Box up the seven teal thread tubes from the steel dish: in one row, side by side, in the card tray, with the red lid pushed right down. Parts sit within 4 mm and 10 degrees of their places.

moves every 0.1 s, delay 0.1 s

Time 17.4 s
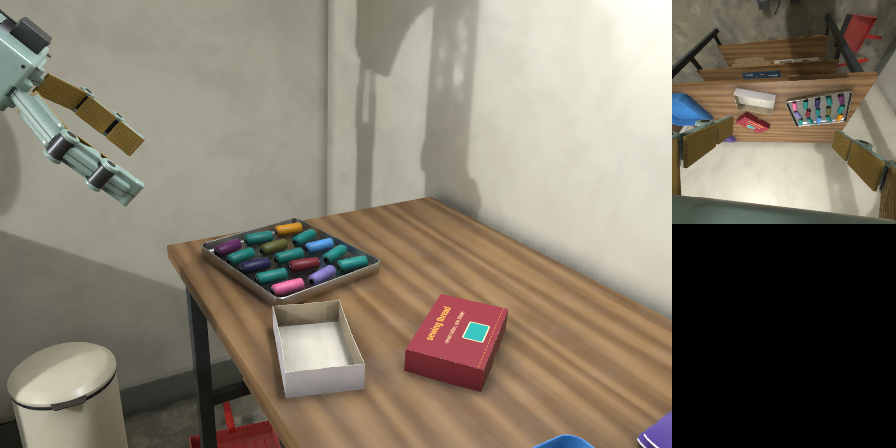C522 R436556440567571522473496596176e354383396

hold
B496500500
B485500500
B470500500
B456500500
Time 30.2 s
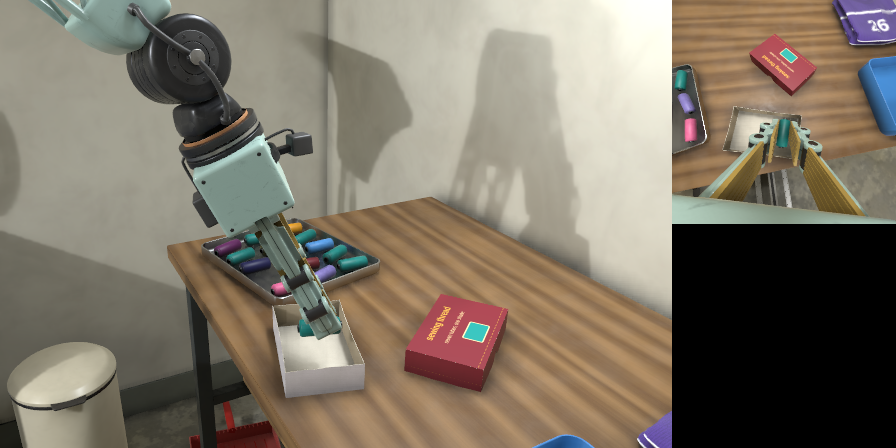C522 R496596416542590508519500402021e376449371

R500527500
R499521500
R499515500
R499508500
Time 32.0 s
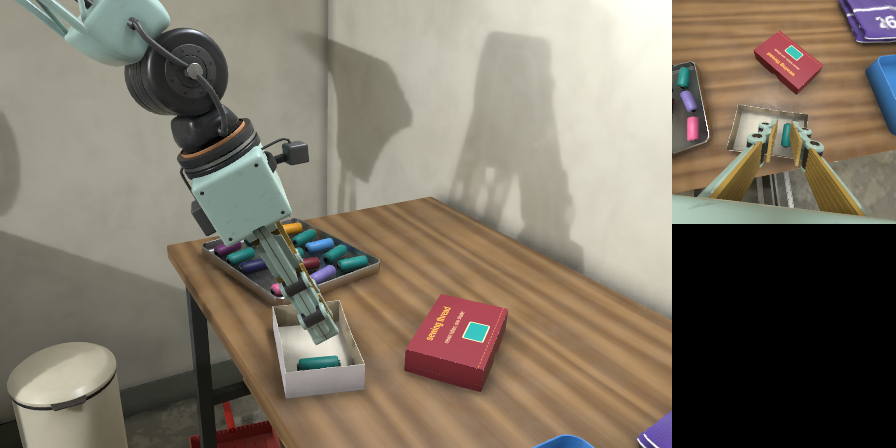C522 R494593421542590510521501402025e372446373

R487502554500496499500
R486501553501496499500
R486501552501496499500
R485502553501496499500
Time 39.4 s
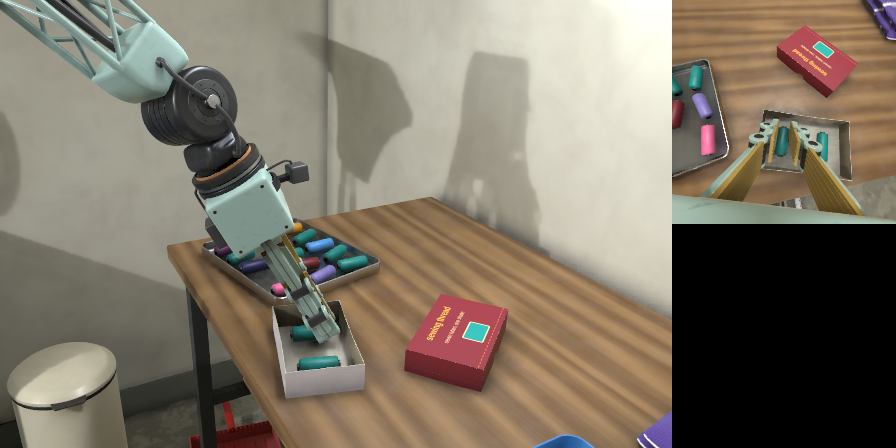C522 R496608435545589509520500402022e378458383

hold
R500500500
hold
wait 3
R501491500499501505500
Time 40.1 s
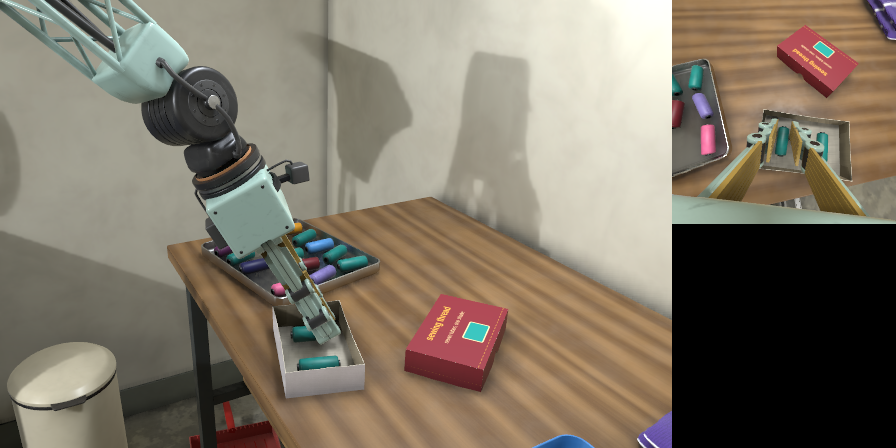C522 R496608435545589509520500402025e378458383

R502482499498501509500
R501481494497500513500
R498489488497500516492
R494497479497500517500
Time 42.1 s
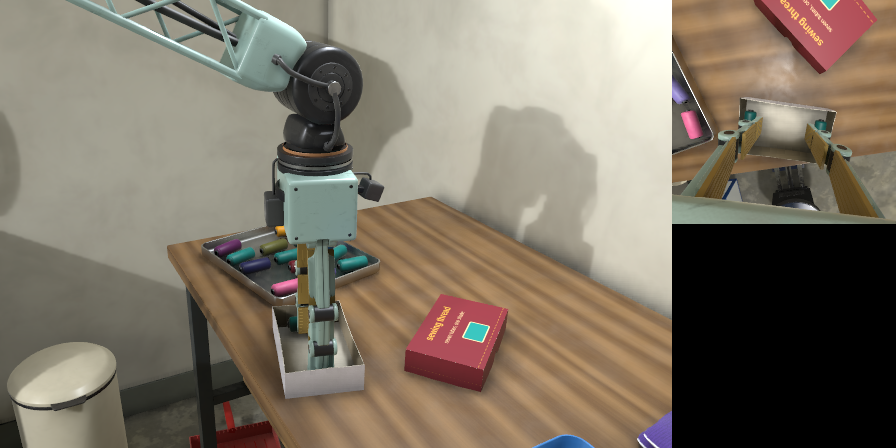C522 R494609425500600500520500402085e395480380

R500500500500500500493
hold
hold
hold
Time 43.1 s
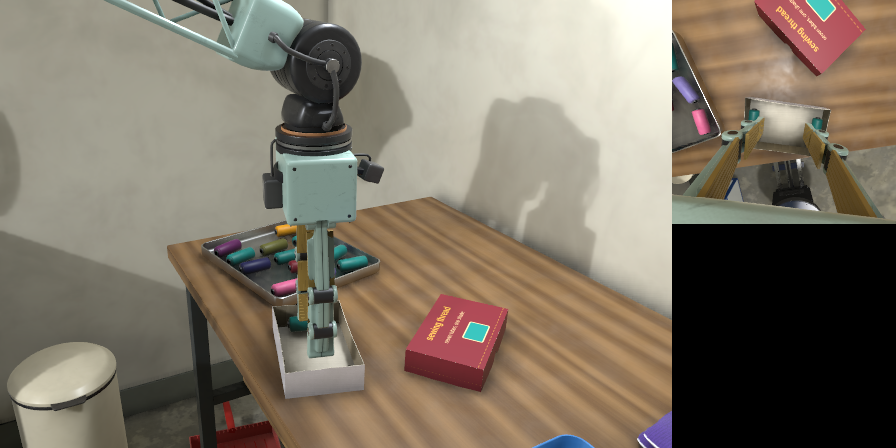C522 R494599427502600501520500402078e392475380

R508478540502497490460
R509492551502496488460
R510502556503496486460
R510501557504496486464
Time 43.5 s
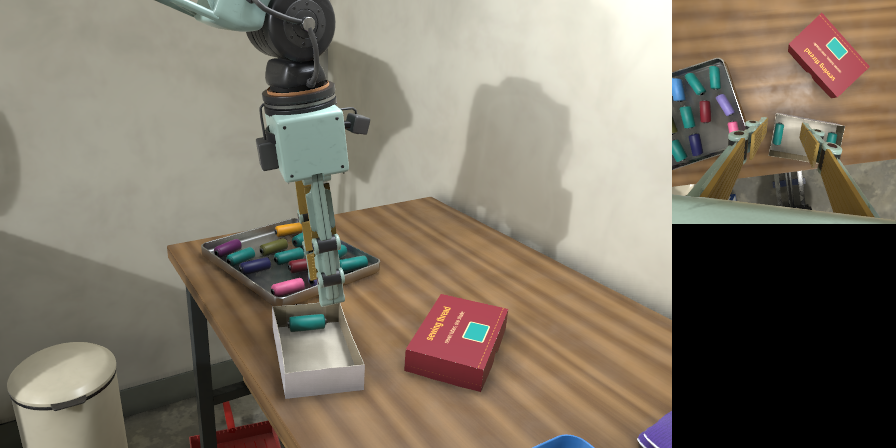C522 R498594447517598504525500403051e386473388

R510499556504496485500
R511500556504496485500
R510501557505495485500
R510500555506495486500
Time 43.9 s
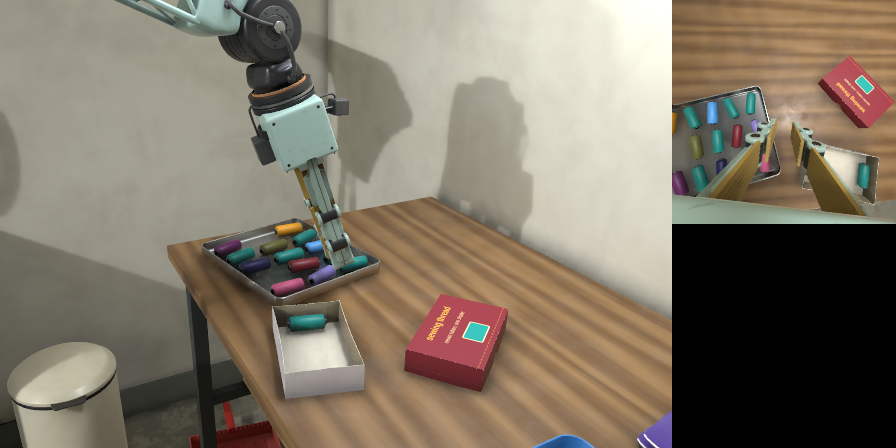C522 R502593470535593510531499405029e381475399

R508501546505496487500
R506500535504497490500
R504500523504498493500
R503500513503499496500
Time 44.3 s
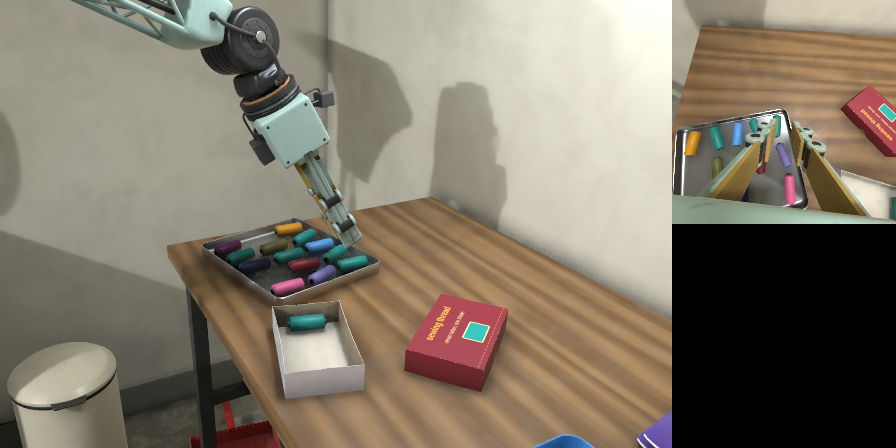C522 R505594485546587516534500406029e378477406

R501500505502499497500
hold
R501500500
hold
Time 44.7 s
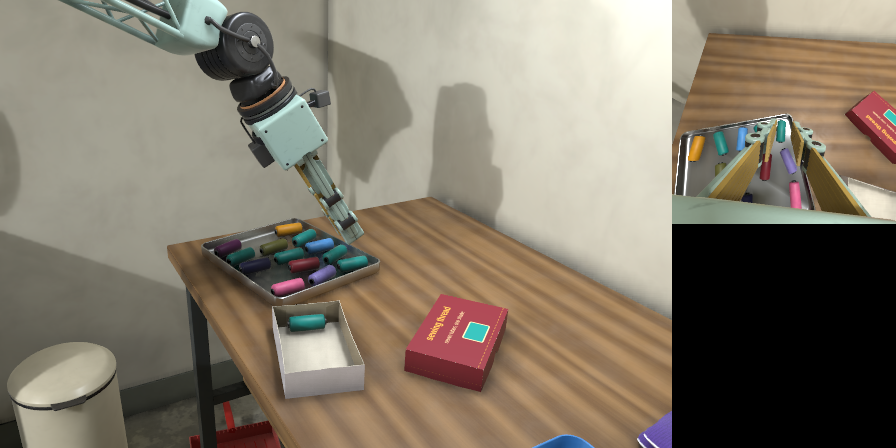C522 R505593487548586518535500406029e377476406

R500502500
R501511501500497500500
R502521502500494500500
R502527502500495500500
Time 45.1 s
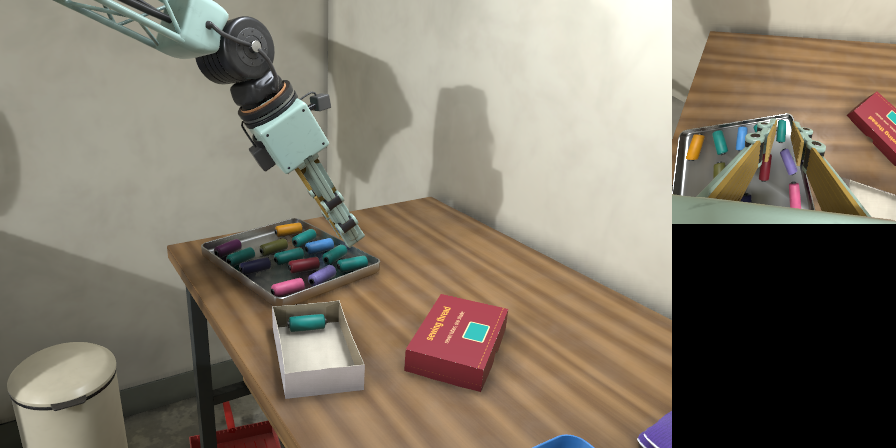C522 R505598487547586520539500408029e378479406

R500525501
R500519501
R500514500
R500508500
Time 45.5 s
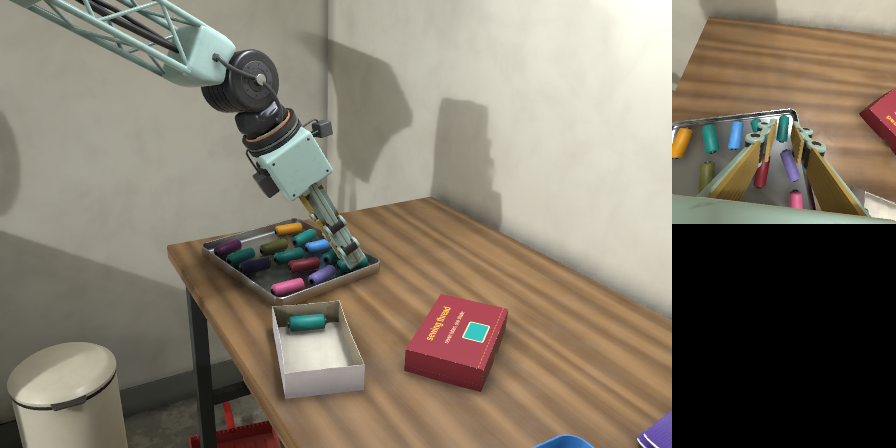C522 R506606487547586521540500409029e380483407

hold
hold
R500500500500500500489
hold
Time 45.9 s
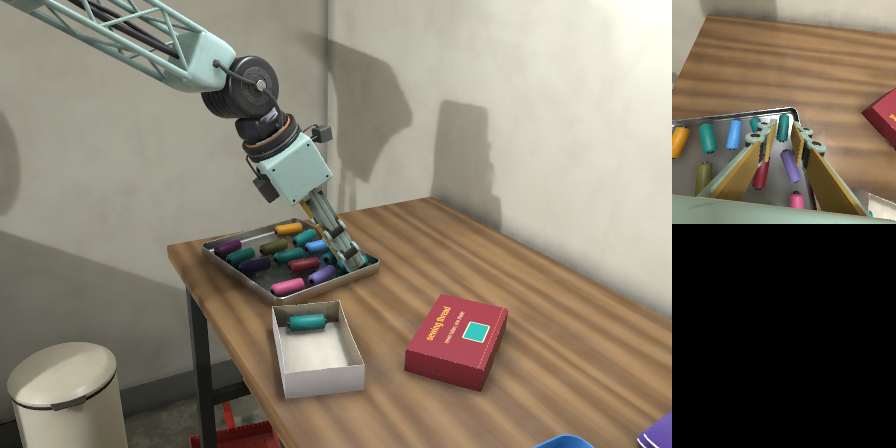C522 R506607488547586521540500409029e380483407

hold
hold
hold
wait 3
R500486500
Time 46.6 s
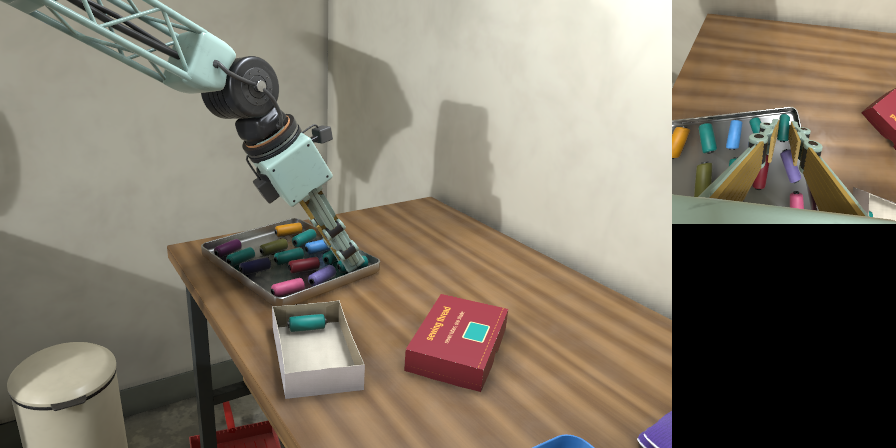C522 R506607488547586521540500409021e380483407

R500472498500500501500
R498461488499501503500
R497465475497502506500
R495477460497504508500
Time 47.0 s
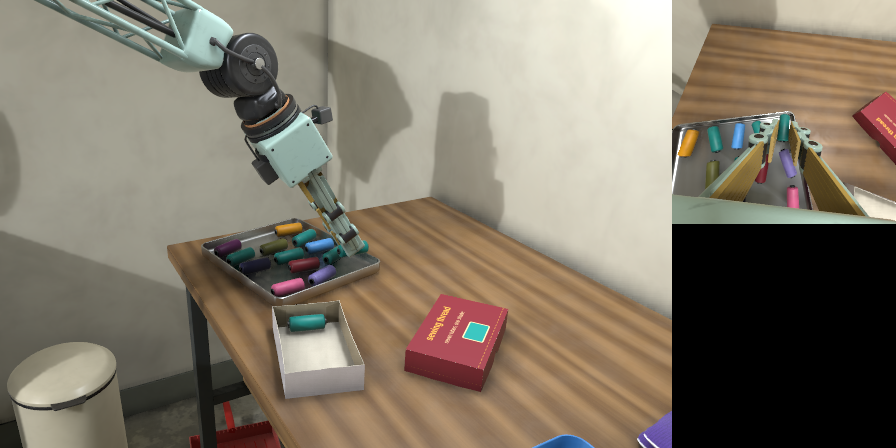C522 R505596484545587520540500408021e378476403

R495490449496505510500
R495499444496505511500
R494499443496505512500
R493498443496505512500
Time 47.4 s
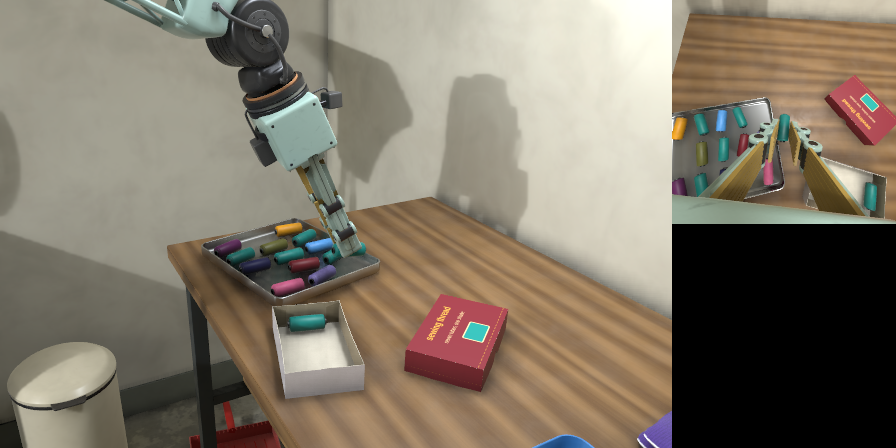C522 R503591464536592513534501406021e381469393

R494499443495505512500
R494498444495505512500
R494498443496505512500
R494498444496505512500
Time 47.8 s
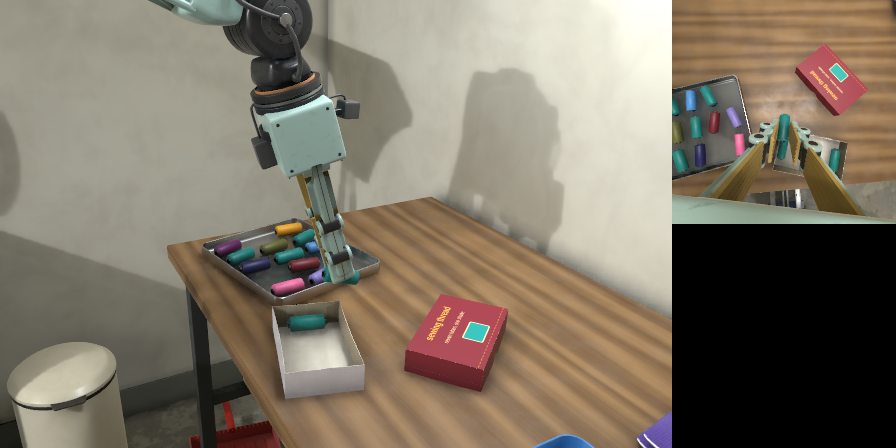C522 R501590440522597507527501404021e385466382

R494499445496505512500
R494499454497505511500
R496500464497504508500
R497500477498502506500
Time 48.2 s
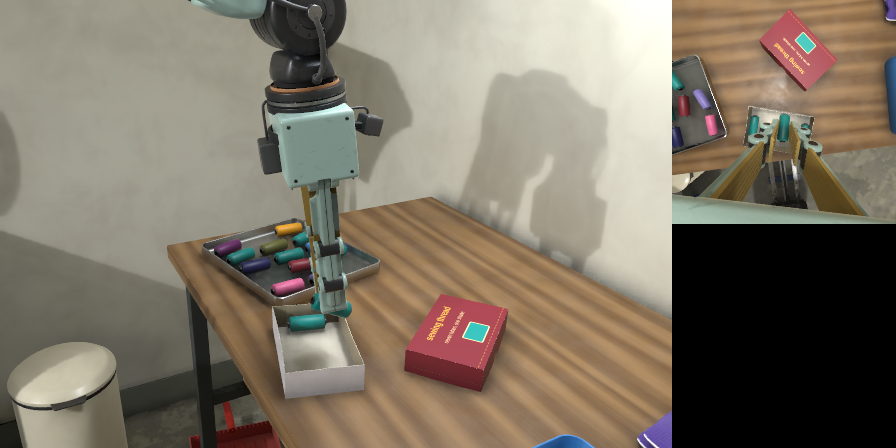C522 R499589420508600503520501402021e389467373

R498501487
R499501494
hold
R500500500499500500500
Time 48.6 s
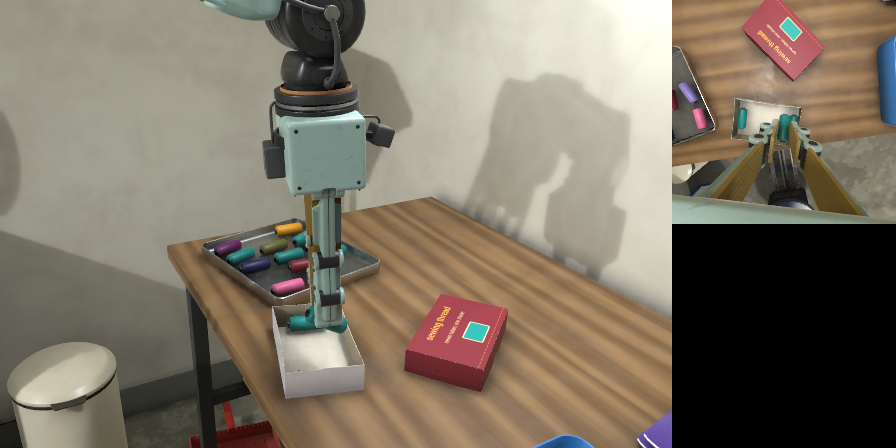C522 R498589415504600502519501402021e390467371

hold
R500502500
R500512500500501500500
R501524500500502500500
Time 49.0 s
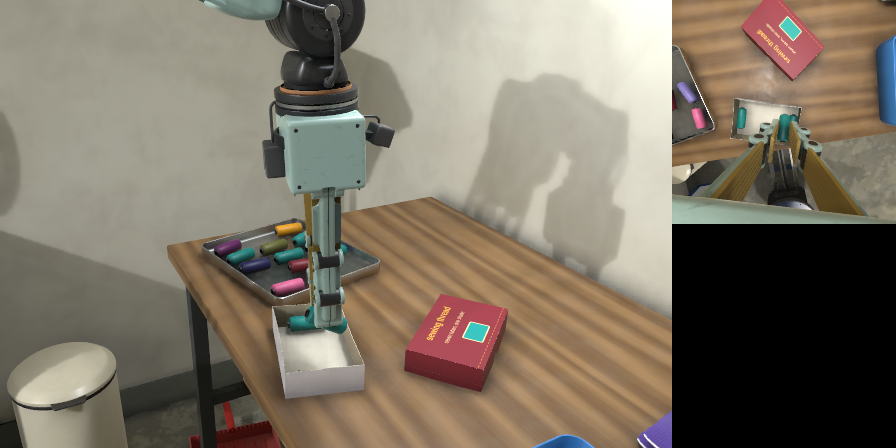C522 R498590415504600501519500402021e391468372

R501530500
R500527499
R500520500
R500514500
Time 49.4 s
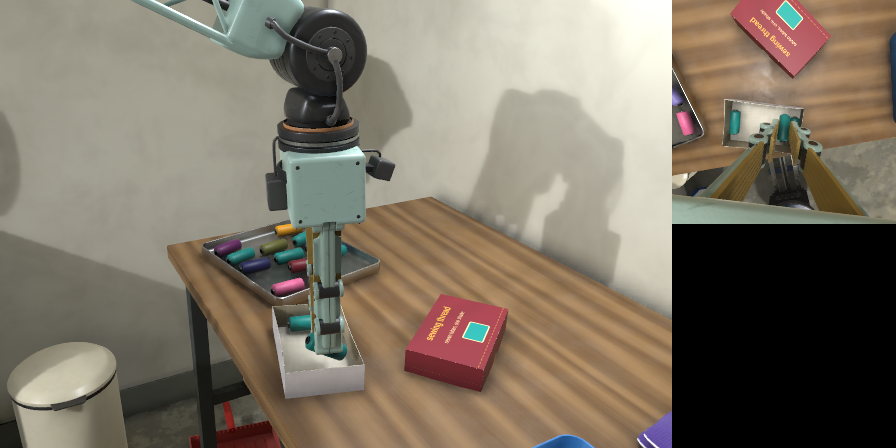C522 R498601415504600501517500402021e393473373

R500508500
R499503500500500500510
R499501500500500500504
hold
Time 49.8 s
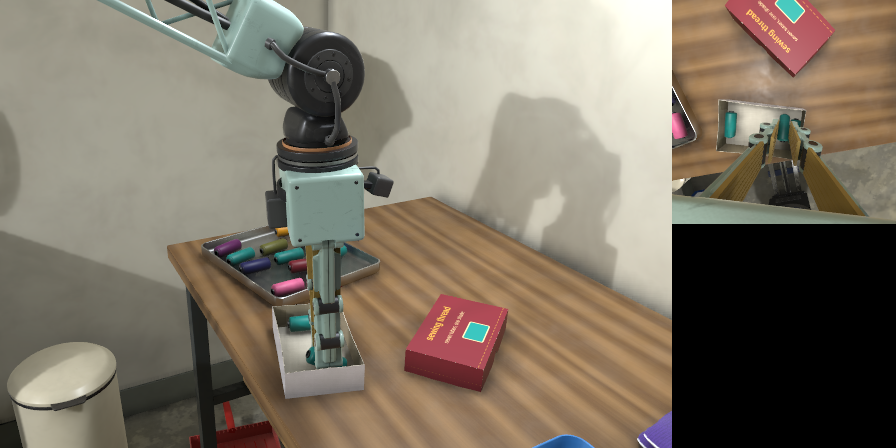C522 R498604415504600501517500402027e394474373

hold
hold
hold
hold
R500485500
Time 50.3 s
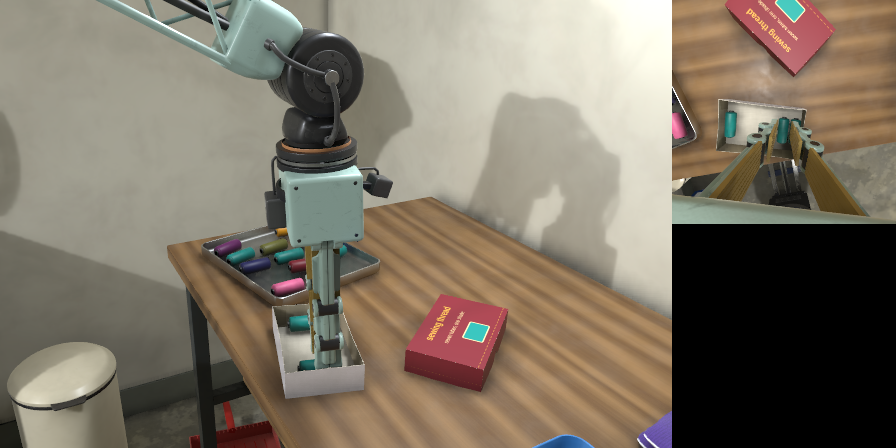C522 R498604415504600501517500402026e394474373

R500473504500499500500
R500469520501494496500
R501481539501489493504
R500490553502485491500
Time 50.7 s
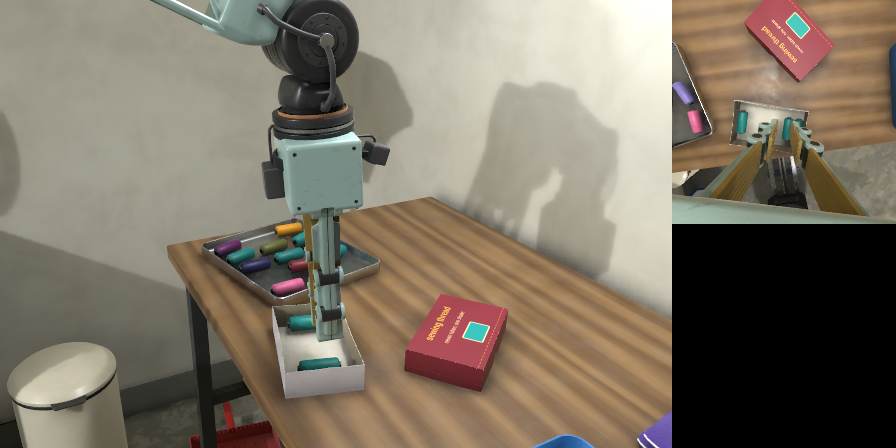C522 R498594423509600503525500403026e389469376

R501498557503484490500
R501500557504484490500
R501500558505484490500
R501500558506484490500
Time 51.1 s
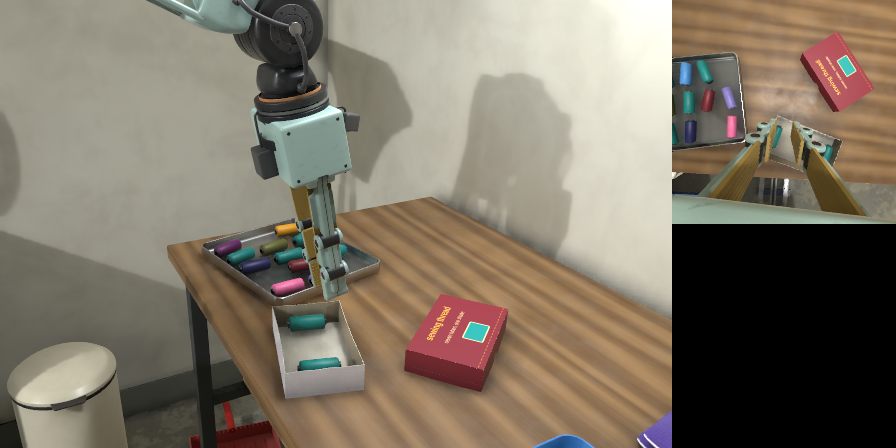C522 R498594447520597510547499412030e384468386

R501500558507484491500
R501500558508484491500
R502500558508484491500
R501500559509484491500
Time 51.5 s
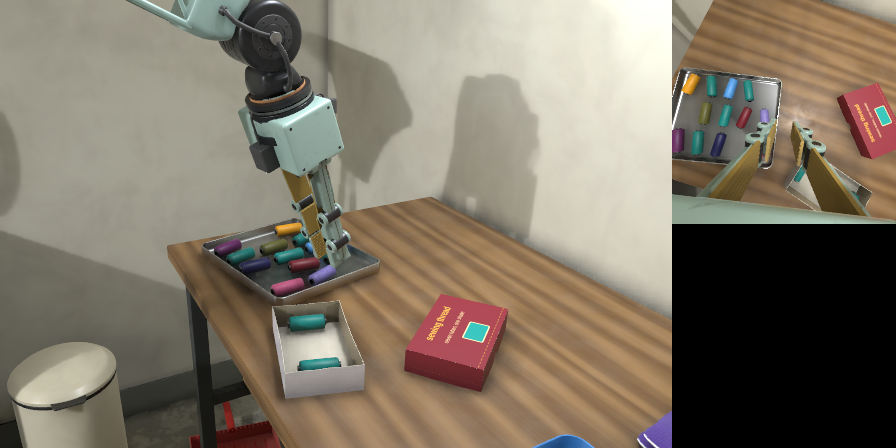C522 R498594471528593523566499425029e382471394

R501500557509485492500
R501500547508487494500
R501500536507489495500
R501501523506493497500
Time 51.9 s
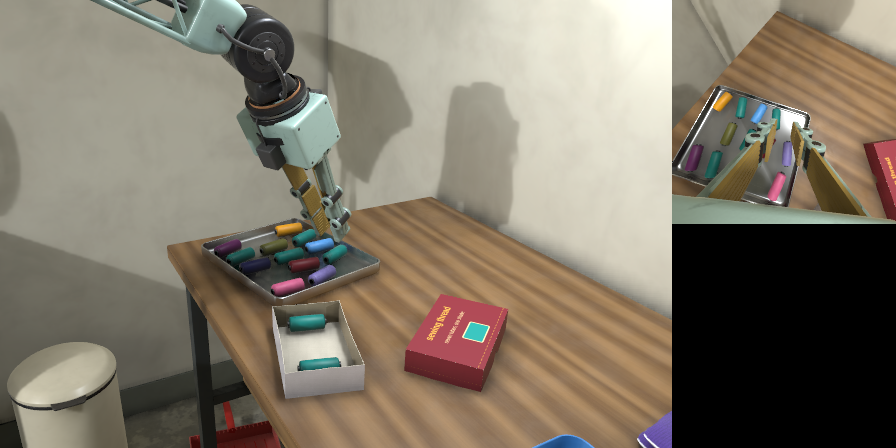C522 R498594491530588536579499439029e382476399

R501500513505496498500
R501499505
hold
R500500500
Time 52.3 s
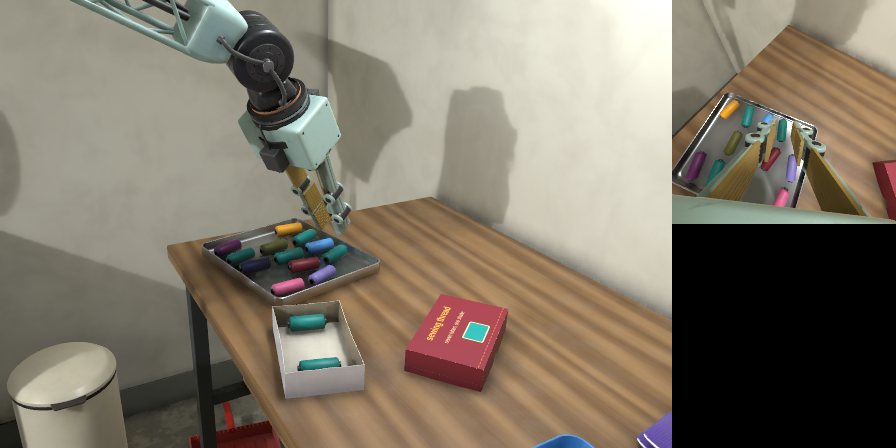C522 R498593495530586541581500441029e382477399

hold
hold
hold
R500511500500499500500
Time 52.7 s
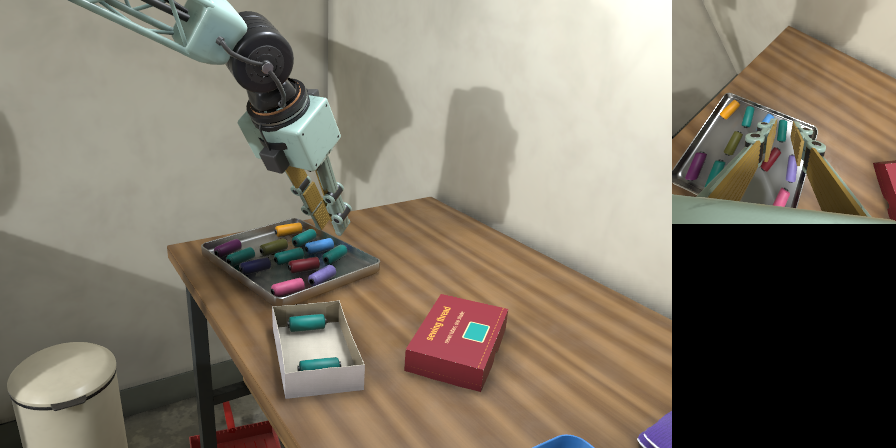C522 R498594495530586541581500441029e382477399

R500521500
R500528500500499500500
R500524500
R500518499
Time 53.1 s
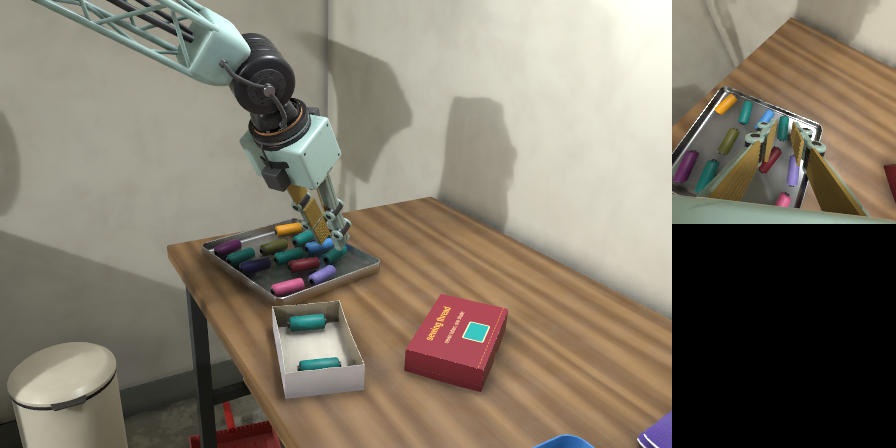C522 R498603495529586541582500443029e384482400

R500514500
R500508500
hold
hold
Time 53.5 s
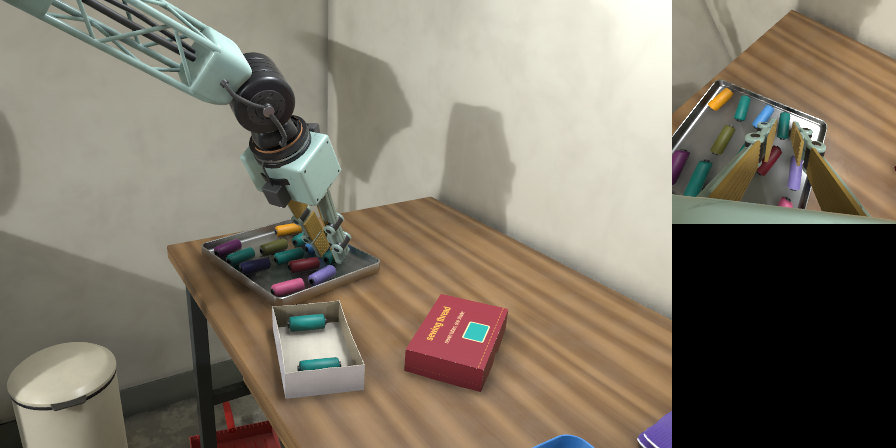C522 R498607495529586542582500443029e385483401

R499500500500500500489
hold
R500500500
hold
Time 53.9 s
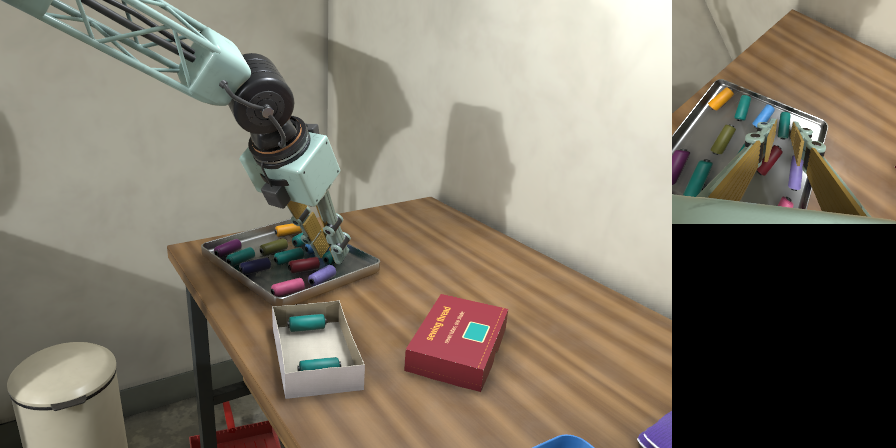C522 R498607495529586542582500443021e385483401

hold
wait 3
R500486500
R500472498
R499461490498504502500
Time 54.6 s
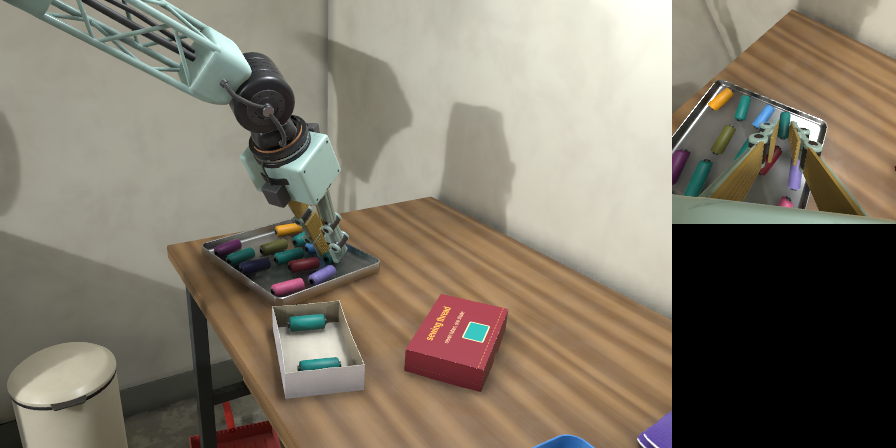C522 R498604495529586542582500443021e384480400

R498465480496509504500
R496477468494513505500
R496489459492515506500
R496498456492516508500
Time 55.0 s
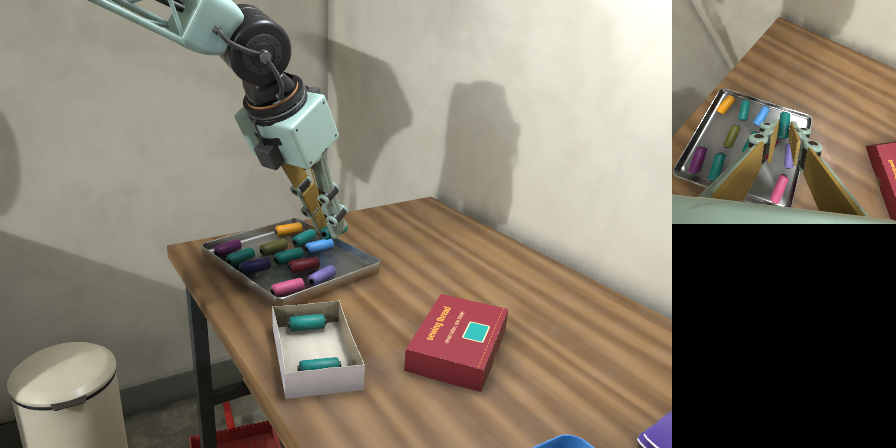C522 R497591485530589533573500432021e380471396

R495499455492517509500
R495498454493517509500
R495499454493517509500
R495499453493517509500
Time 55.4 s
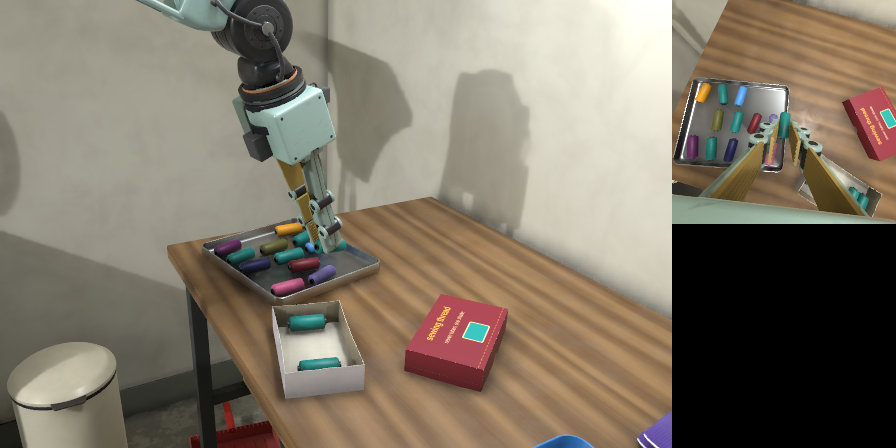C522 R495590466526595518555501416021e380468392

R495498455493517510500
R495497455494517510500
R496498456495517510500
R496499462496514509500
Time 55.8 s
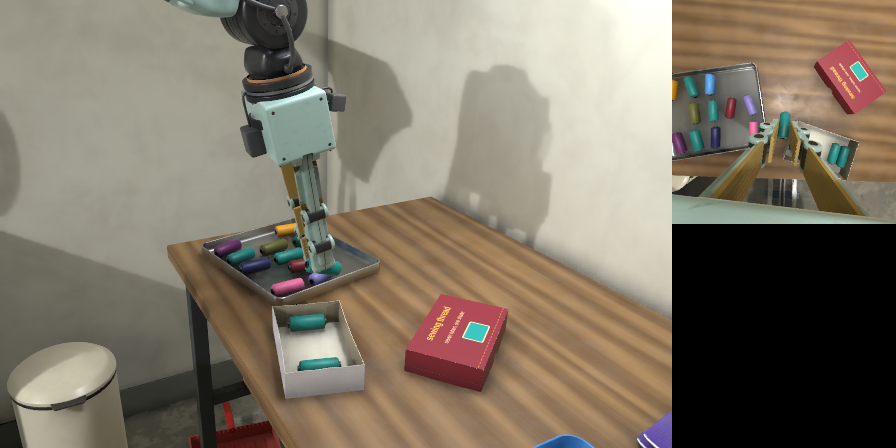C522 R494589447516598506533501406021e383467386

R496499472497510507500
R497500482498507505500
R498500489498504503500
hold
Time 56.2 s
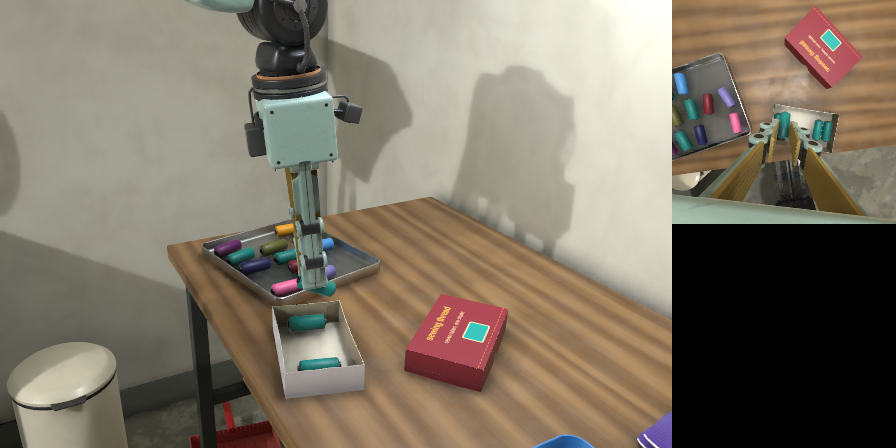C522 R493588436509600503520501402021e385468383

R500501499
hold
hold
hold
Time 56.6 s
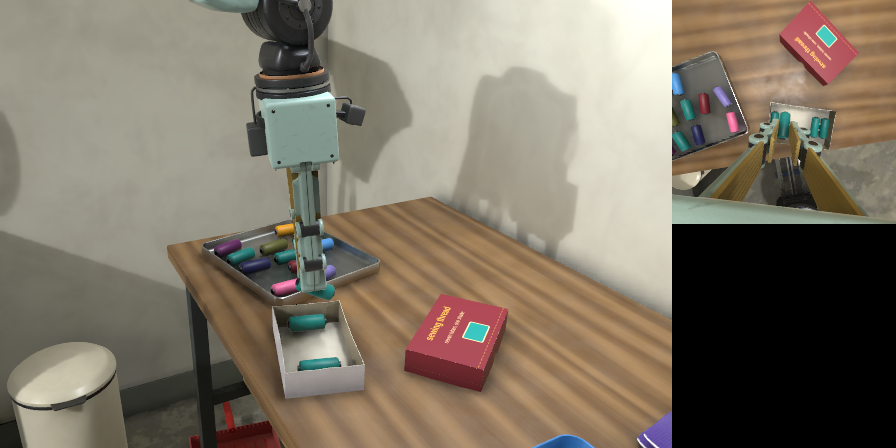C522 R493589436508600501519500402021e386468383

hold
R500512500500500501500
R499525500500499501500
R500532500
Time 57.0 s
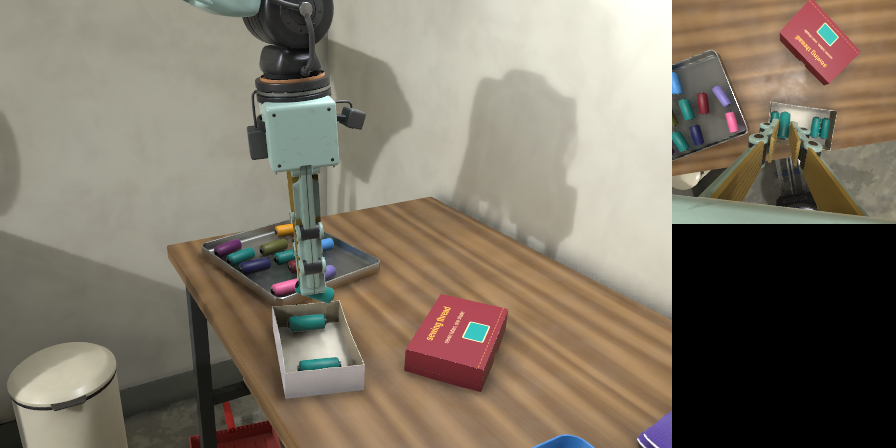C522 R492594436507600501520500402021e387471384

R499526500
R500519499
R500515500
R500509500
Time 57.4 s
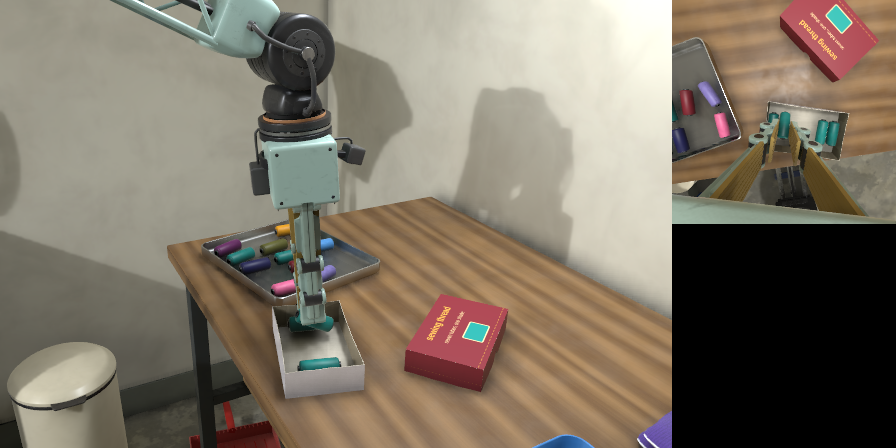C522 R492603436507600501520500402021e389475384

R499503500500500500504
R500500500
hold
hold
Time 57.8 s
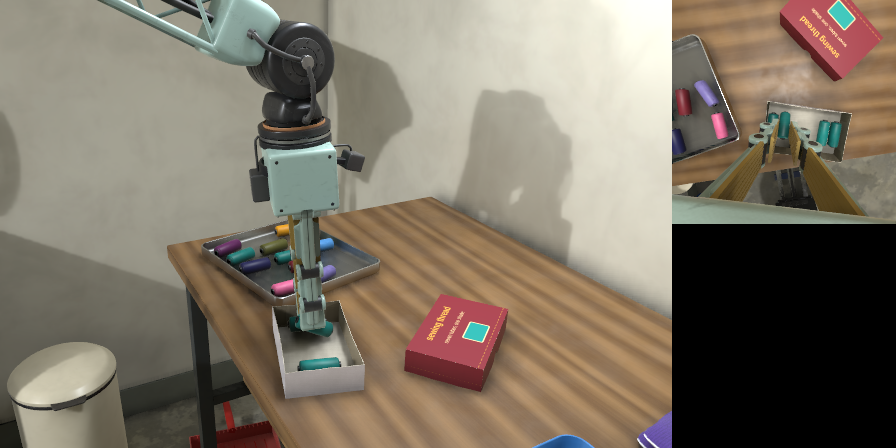C522 R492604436507600501520500402025e389475385

hold
hold
hold
R500486500
R500473504501499499500
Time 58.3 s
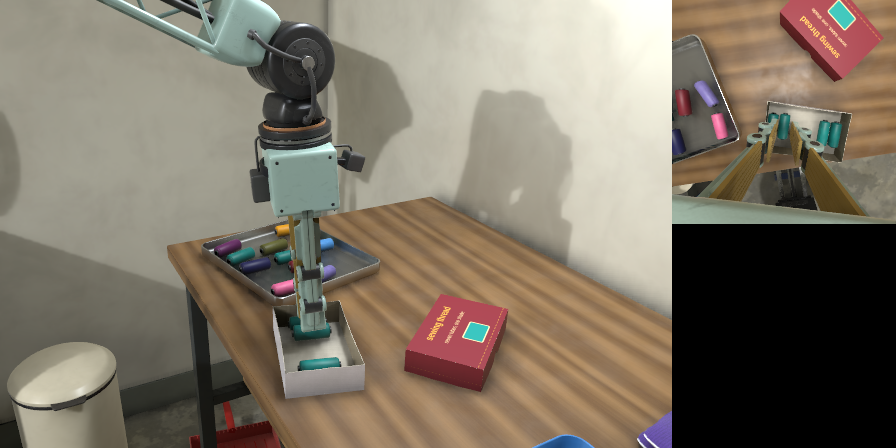C522 R492603436507600501520500402025e389474384

R498470521501494496500
R497482541501489494504
R496493555502486492500
R497498557503485491500
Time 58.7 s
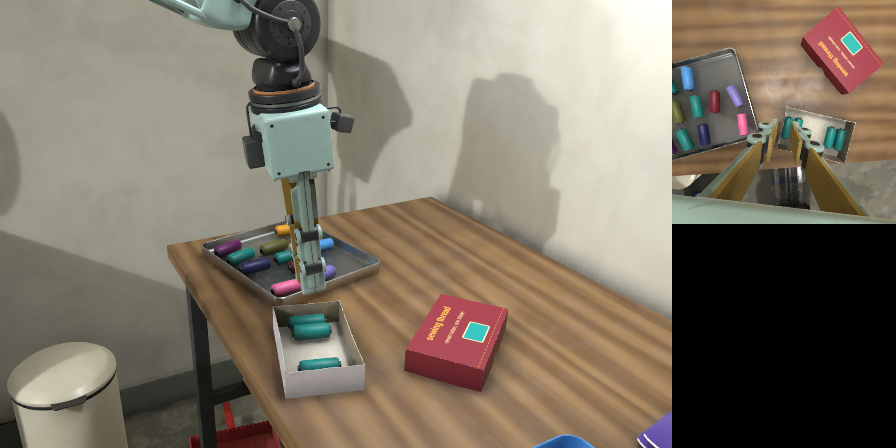C522 R491593450514599505533500406029e383470390

R496501558504484492500
R496502559504484492500
R496501558505485492500
R496500559506485492500
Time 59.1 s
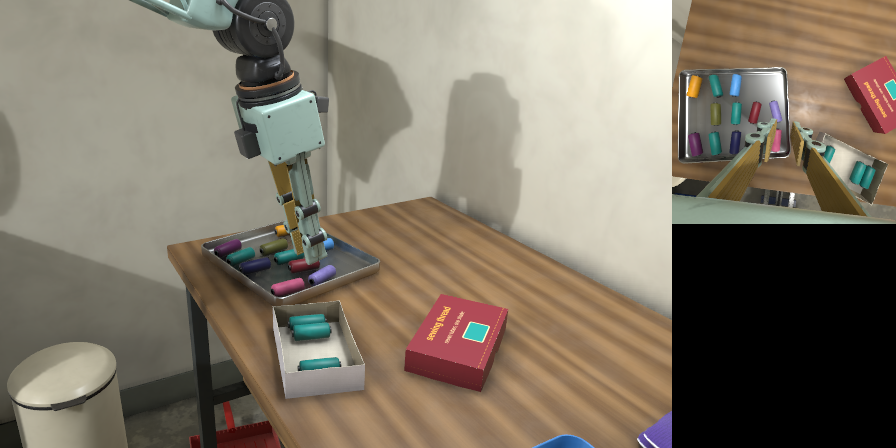C522 R489594474522597513553499415029e379473400

R496501559507484492500
R496502559508484492500
R496501559508484493500
R497500557508485493500
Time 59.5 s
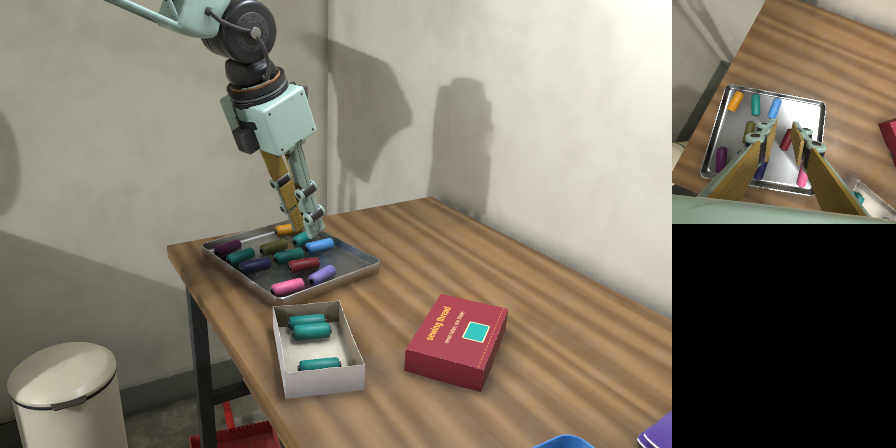C522 R487594499527593526571499430029e376478408

R497501548508487495500
R498501537507490496500
R500500523505494497500
R500501513504496498500
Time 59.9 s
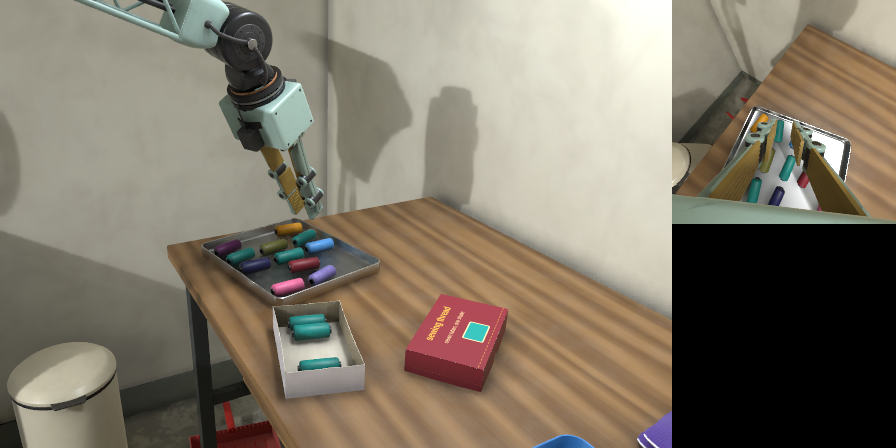C522 R486594515528589536580499440029e376483413

hold
R500500501
hold
hold
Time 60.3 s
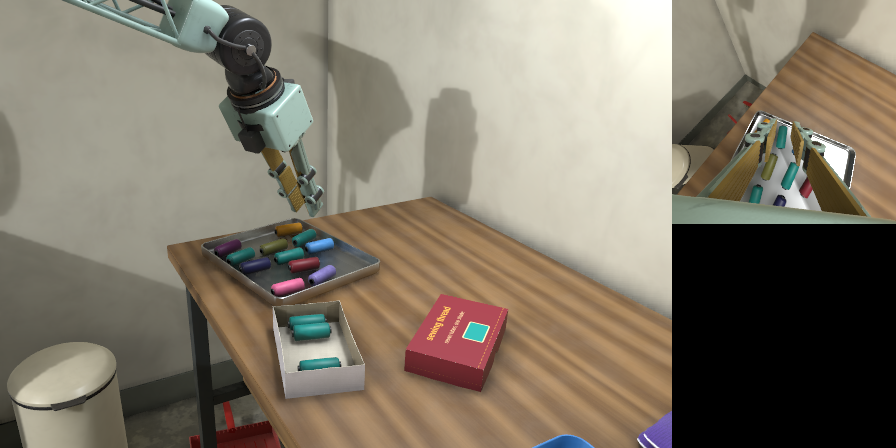C522 R486594517528588539581500442029e376483413

hold
hold
hold
R501500500
hold
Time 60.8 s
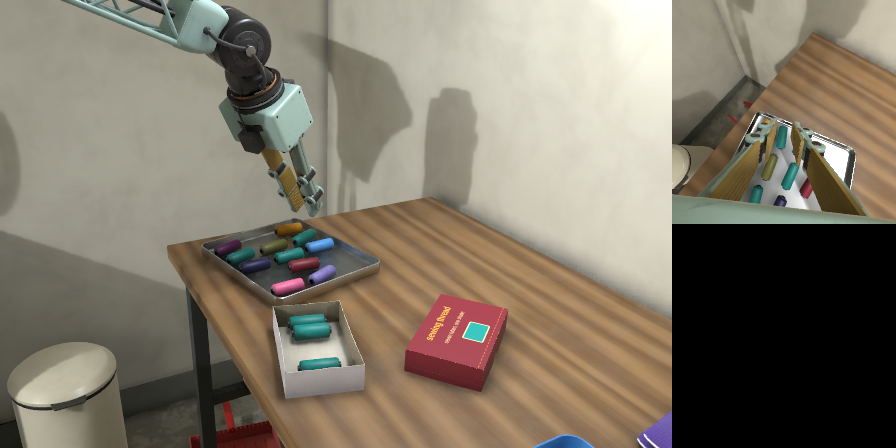C522 R486594517528588539581500442029e376483412

hold
hold
R500511499500502500500
R500522499500503500500
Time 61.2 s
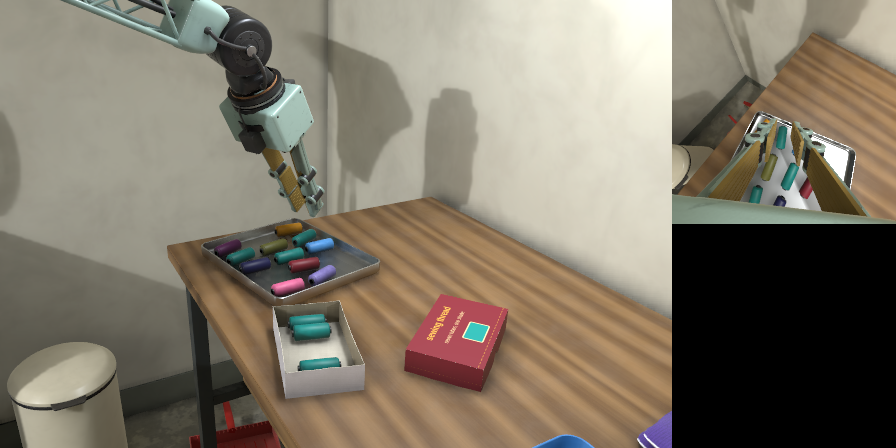C522 R486595516528588539581500441029e376484413

R500528500500503500500
R500523500
R499518500
R499515500
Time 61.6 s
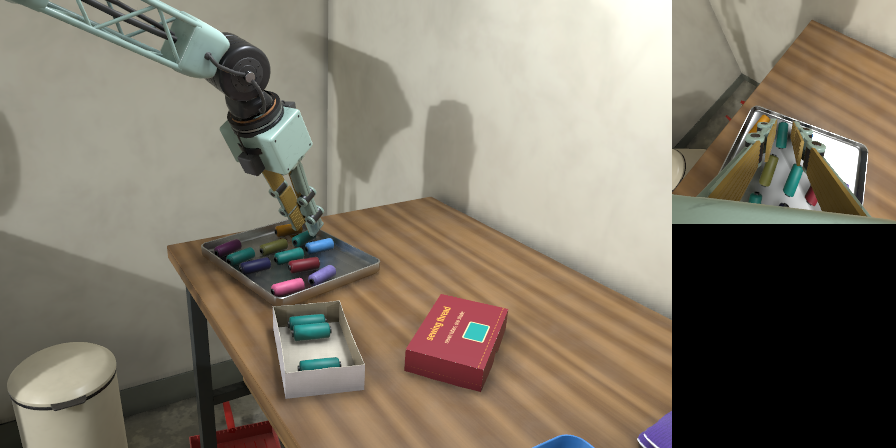C522 R486605516529588538579500439029e377488414

R499509500
R500503500
hold
R500500500500500500489
hold
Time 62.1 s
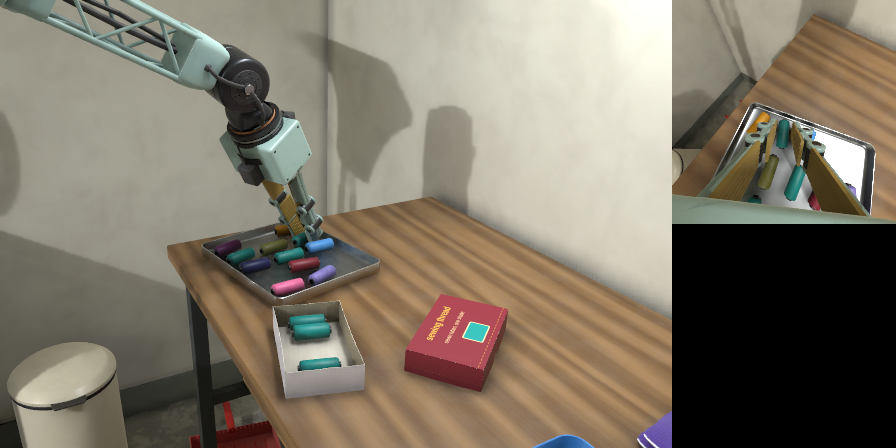C522 R486608516529588538579500439029e377489415

hold
hold
hold
hold
R500487500
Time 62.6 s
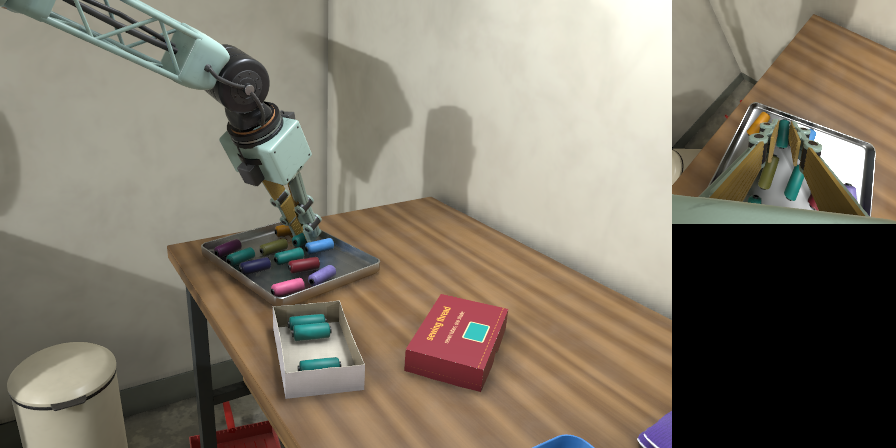C522 R486608516529588538579500439021e377489415

R501473498
R501462489500503500500
R502465478499506500500
R502477463499509500500
